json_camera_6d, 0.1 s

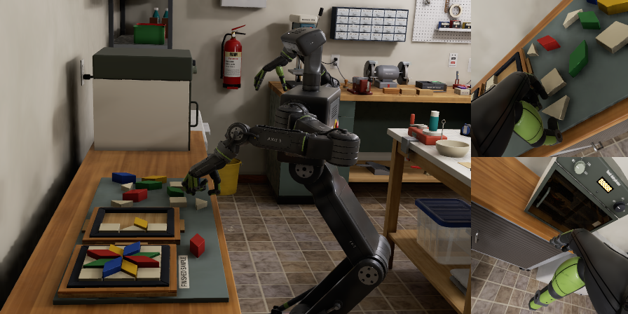R 149 -288 2512, -3 97 25, -100 -4 5, 96, tips 15 -12 123, 21 106 124, 4 106 125, -13 107 122, -28 104 102. L -101 118 1785, -4 97 25, 99 1 10, 21, tips 17 -21 106, 17 -72 108, 6 -43 74, -10 -40 66, -21 -39 59. Base. Camera 615, 4 -97 -25
{"right": {"position": [0.149, -0.288, 2.512], "rotation": [-0.055, 0.250, -0.967, -0.998, -0.044, 0.045], "gripper": 0.096, "thumb": [0.015, -0.012, 0.123], "index": [0.021, 0.106, 0.124], "middle": [0.004, 0.106, 0.125], "ring": [-0.013, 0.107, 0.122], "little": [-0.028, 0.104, 0.102]}, "left": {"position": [-0.101, 0.118, 1.785], "rotation": [-0.094, -0.252, 0.963, 0.995, 0.014, 0.101], "gripper": 0.021, "thumb": [0.017, -0.021, 0.106], "index": [0.017, -0.072, 0.108], "middle": [0.006, -0.043, 0.074], "ring": [-0.010, -0.040, 0.066], "little": [-0.021, -0.039, 0.059]}, "base": [0.000, 0.000, 0.000]}

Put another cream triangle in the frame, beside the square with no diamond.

{"right": {"position": [0.149, -0.288, 2.512], "rotation": [-0.055, 0.250, -0.967, -0.998, -0.043, 0.045], "gripper": 0.096, "thumb": [0.015, -0.012, 0.123], "index": [0.021, 0.106, 0.124], "middle": [0.004, 0.106, 0.125], "ring": [-0.013, 0.107, 0.122], "little": [-0.028, 0.104, 0.102]}, "left": {"position": [-0.102, 0.132, 1.789], "rotation": [-0.094, -0.250, 0.964, 0.995, 0.012, 0.100], "gripper": 0.021, "thumb": [0.017, -0.021, 0.106], "index": [0.016, -0.072, 0.108], "middle": [0.006, -0.043, 0.074], "ring": [-0.010, -0.039, 0.066], "little": [-0.022, -0.040, 0.058]}, "base": [0.000, 0.000, 0.000]}
